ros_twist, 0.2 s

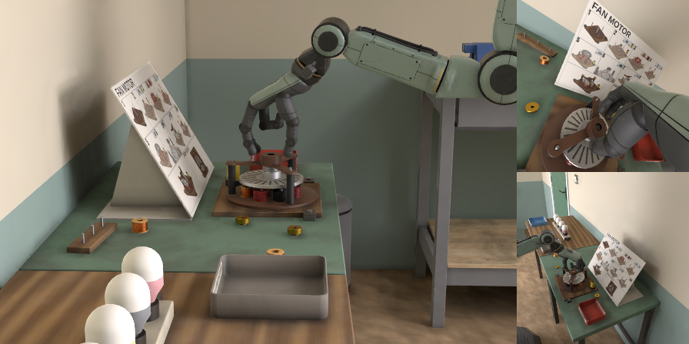R 568 -88 121, 0 0 -100, 93 -37 0, 56, tips 20 19 149, 31 93 150, 8 94 150, -13 49 80. Base. Camera 529 1663 511, 4 -97 -25, -100 -4 -1

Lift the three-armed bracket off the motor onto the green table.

twist: {linear: {x: -0.004, y: -0.001, z: -0.043}, angular: {x: 0.00, y: 0.00, z: 0.00}}
gripper: {position: 0.056}
thumb: {thumb_x: 0.000, thumb_y: 0.000, thumb_z: 0.000}
index: {index_x: 0.000, index_y: 0.000, index_z: 0.000}
middle: {middle_x: 0.000, middle_y: 0.000, middle_z: 0.000}
ring: {ring_x: 0.000, ring_y: 0.000, ring_z: 0.000}
cmd_vel: {linear: {x: 0.000, y: 0.000}, angular: {z: 0.00}}
